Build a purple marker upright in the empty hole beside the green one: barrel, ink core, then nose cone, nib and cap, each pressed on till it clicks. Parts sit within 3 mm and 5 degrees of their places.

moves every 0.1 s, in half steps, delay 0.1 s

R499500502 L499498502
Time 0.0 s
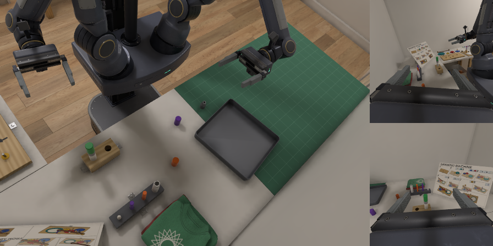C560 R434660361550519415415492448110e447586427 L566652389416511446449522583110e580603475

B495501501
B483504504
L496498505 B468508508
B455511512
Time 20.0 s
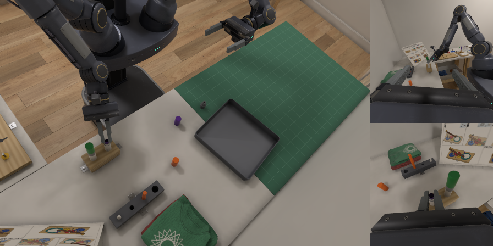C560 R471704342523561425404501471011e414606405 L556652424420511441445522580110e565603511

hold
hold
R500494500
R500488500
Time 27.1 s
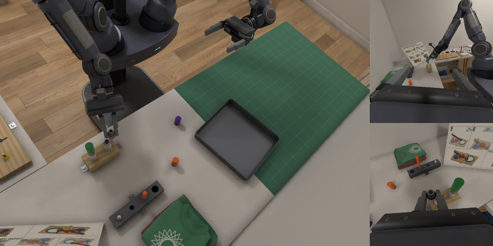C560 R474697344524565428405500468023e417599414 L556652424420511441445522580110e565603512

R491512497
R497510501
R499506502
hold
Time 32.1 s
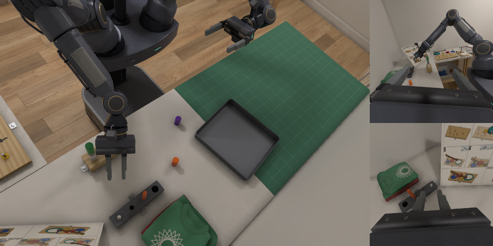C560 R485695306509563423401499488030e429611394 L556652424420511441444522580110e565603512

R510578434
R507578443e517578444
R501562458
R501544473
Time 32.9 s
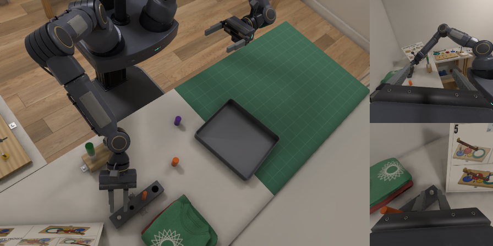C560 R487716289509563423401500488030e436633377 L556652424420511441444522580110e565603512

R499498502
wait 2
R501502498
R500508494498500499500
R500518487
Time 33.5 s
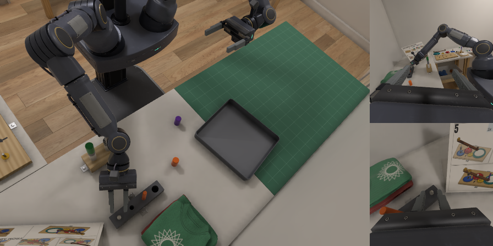C560 R488717288509563423401500488030e436633377 L556652424420511441445522580110e565603512

R499524483498500499490
R501520484
R502516488
R502506494
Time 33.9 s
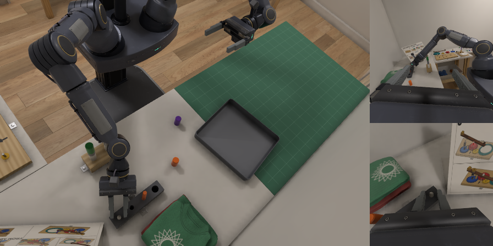C560 R488721285509562422401500488030e437638375 L556652424420511441444522580110e565603512

hold
hold
R499498502498500499480
hold
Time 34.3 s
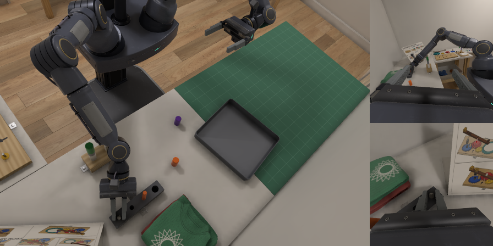C560 R488722284509562422401500488020e438639374 L556652424420511441445522580110e565603512

hold
hold
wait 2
R499490502
R499482502
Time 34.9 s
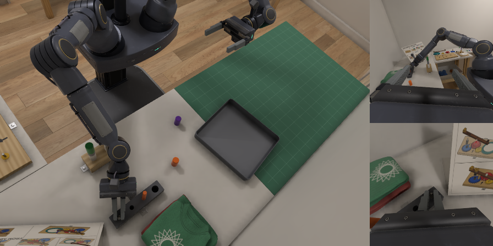C560 R488722284509561421401500488011e437639374 L556652424420511441445522580110e565603512

R499468502
R499460502
R498442506
R496428513
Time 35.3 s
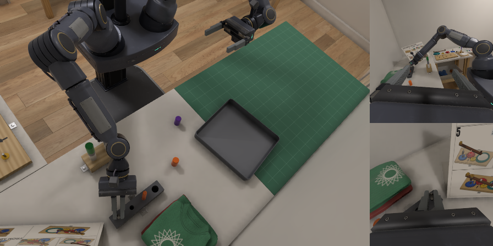C560 R488716284509561421401500488011e437636376 L556652424420511441445522580110e565603512

R491412533
R486408554
R477422579500494500500
R472446594502490501500
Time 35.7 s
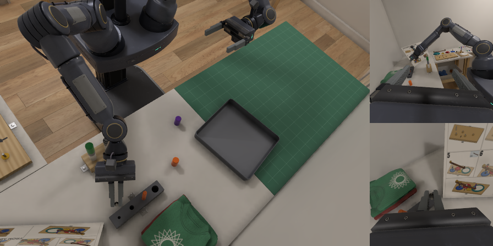C560 R486698292510561421401500488011e433623383 L556652424420511441445522580110e565603512

R469466604500488500500
R470476608500490500500
R468482612500490500500
R468482614502490501500
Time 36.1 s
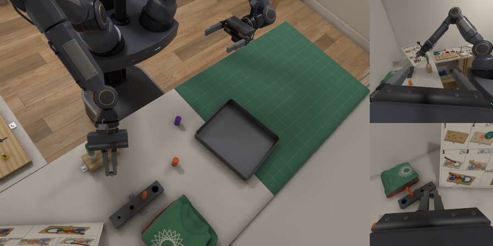C560 R480691314516561422402500480011e424608398 L556652424420511441445522580110e565603512

R469484610502490501500
R470486608500492500500
R474494590500492500500
R479502567
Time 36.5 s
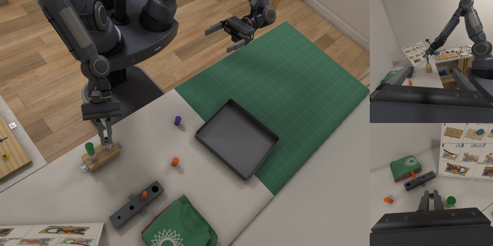C560 R473687336521561423404500473011e419597416 L556652424420511441445522580110e565603512

R490510537
R497514514501498498500
R499512504
R497508501500500500500
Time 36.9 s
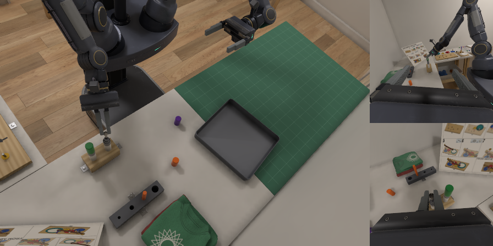C560 R471690343523561424404500471011e418595421 L556652424420511441445522580110e565603511

hold
hold
hold
R499500502
R499504502
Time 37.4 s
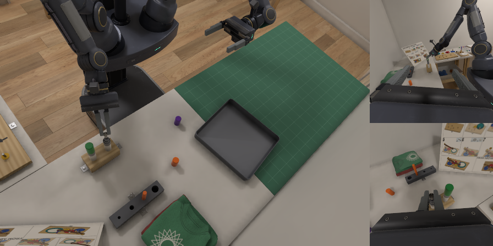C560 R471690343523561424404500471011e418596420 L556652424420511441445522580110e565603512

R499510502
R499512502
R499510502
R499510502
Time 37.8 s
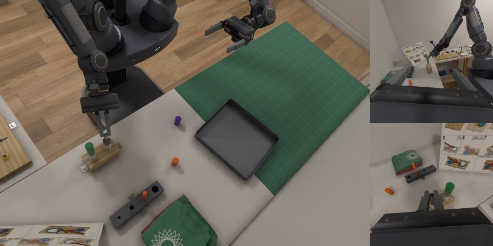C560 R471693343523561424404500471011e418597418 L556652424420511441445522580110e565603512

R499510502
R499510502
R497510501
R497510501
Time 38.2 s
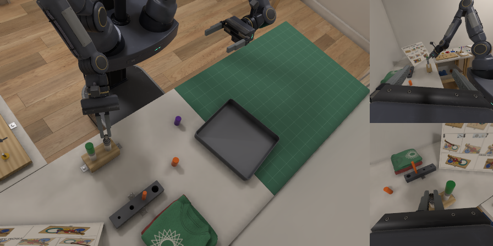C560 R471695343523561424404500471011e418598416 L556652424420511441445522580110e565603512

R499510502
R499510502502500501500
R497510501
R497512503504500501500
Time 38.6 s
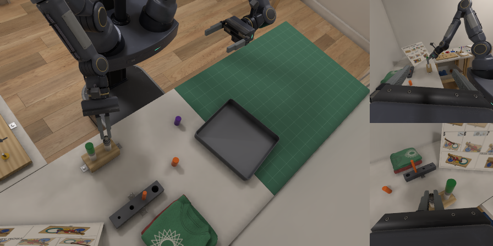C560 R471697343523561424404500471011e417599413 L556652424420511441445522580110e565603512

R497516503
R495522503506500500500
R498500499500500500500
R499498502502500501500
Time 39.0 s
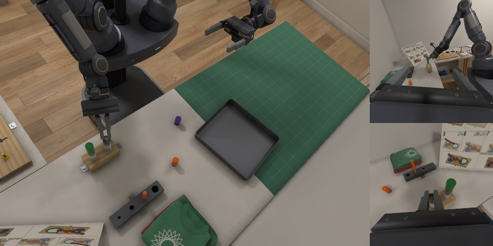C560 R471697343523561424404500471011e417600413 L556652424420511441444522580110e565603511

hold
hold
hold
hold
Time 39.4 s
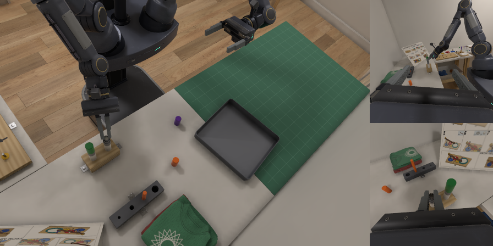C560 R471697343522562425404500471011e418599413 L556652424420511441445522580110e565603512

hold
hold
hold
R499498502502500501516
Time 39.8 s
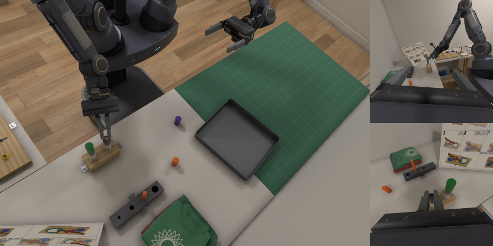C560 R471697343522562425404500471011e418599413 L556652424420511441445522580110e565603512

hold
R499498504503500499500
hold
hold
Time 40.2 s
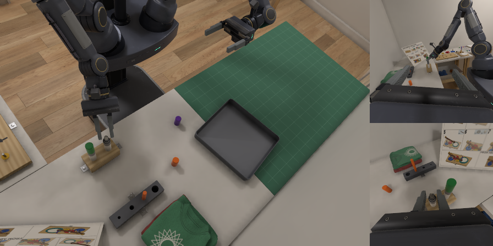C560 R471697343523563426404500471027e418599414 L556652424420511441445522580110e565603512

R497490501
R499476502
R508466507500498500500
R520464515500496500519
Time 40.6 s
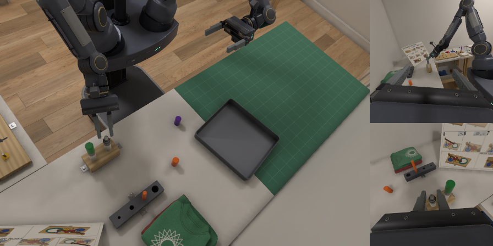C560 R471694343523563426404500471027e418597417 L556652424420511441445522580110e565603512

R543484529500488500500
R569512547502480501500
R584532558502474501500
R587536561502474501500
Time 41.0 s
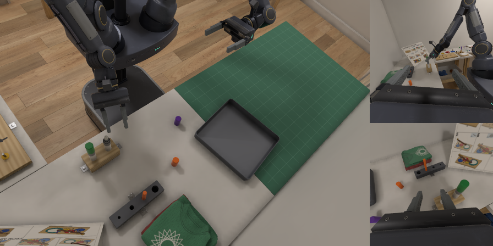C560 R482693350530564429408500461046e419596418 L556652424420511441445522580110e565603512

R590536564502474501500
R591534562502474501500
R589534562502474501500
R590536564502472501500
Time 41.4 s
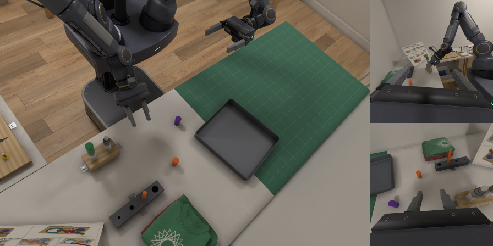C560 R501701363542565437417500444046e425602405 L556652424420511441444522580110e565603512

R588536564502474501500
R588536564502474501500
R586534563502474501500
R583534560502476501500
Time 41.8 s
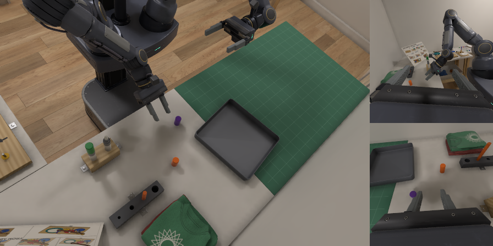C560 R520709376553566447429500430046e437611392 L556652424420511441444522580110e565603512

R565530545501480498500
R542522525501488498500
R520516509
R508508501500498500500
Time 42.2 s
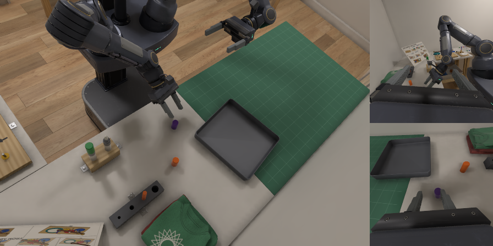C560 R533715384559566454438501422046e448620385 L556652424420511441444522580110e565603512

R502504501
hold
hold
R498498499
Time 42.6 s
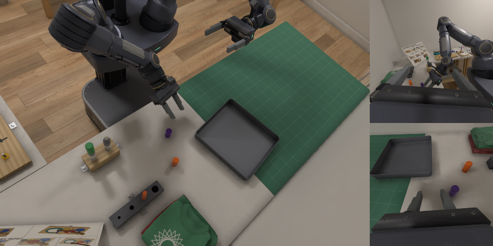C560 R534716384559566454438501421046e450622384 L556652424420511441445522580110e565603512

hold
hold
R497488503
R494474504
R482454515
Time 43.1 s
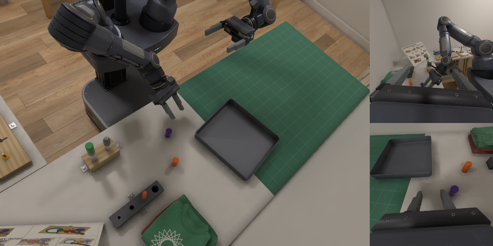C560 R533715384559566454438501421046e450621385 L556652424420511441445522580110e565603512

R465438528
R457436534
R460452531
R471470522
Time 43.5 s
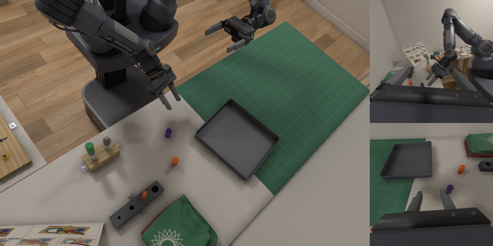C560 R527704389559566454438501421046e442609394 L556652424420511441445522580110e565603512

R485488512
R494498504
R497502501
R497502501
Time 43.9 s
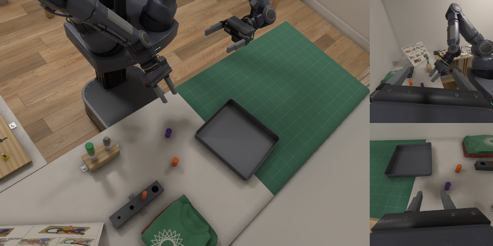C560 R524700391559566454438501421046e438605399 L556652424420511441445522580110e565603512

hold
R499500502
hold
hold
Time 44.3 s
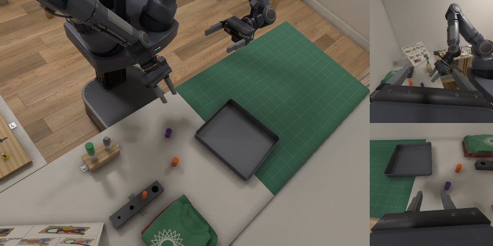C560 R523701392559566454438501421046e438605399 L556652424420511441445522580110e565603512

R497490497
R496476492
R489476471500504500500
R479490438498510499500
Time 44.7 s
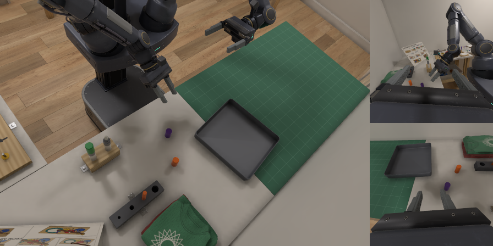C560 R523699391559566454438501421046e436604401 L556652424420511441445522580110e565603512

R481520418498512499500e487524470
R492550419498512499500e505552436
R508574433
R523586451
